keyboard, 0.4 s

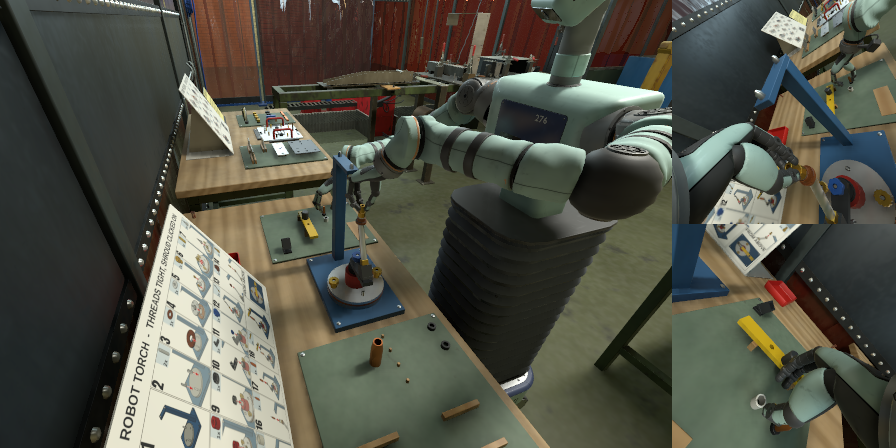R -27 566 973, 0 100 0, -94 0 -34, 29, tips 13 18 104, 20 60 105, 6 60 105. L 66 352 615, 0 100 0, 89 0 -46, 3, tips 14 -31 104, 21 -46 106, 5 -47 105. Base. Camera 624, 1 55 84, 100 -1 0

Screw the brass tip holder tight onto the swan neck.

L> e47 j1 x3
